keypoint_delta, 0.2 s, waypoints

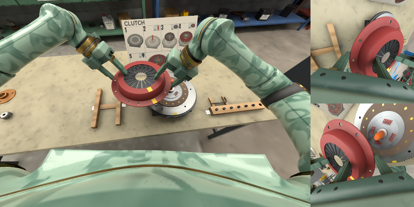R 41 328 292, -50 86 7, 85 51 -16, 70. L -161 328 326, 51 86 -9, 85 -51 -12, 70. Base. Camera 528, 0 87 49, 100 0 0

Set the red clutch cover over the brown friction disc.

R538494489511504518485493509 L549495522489501480516491493 B500500500
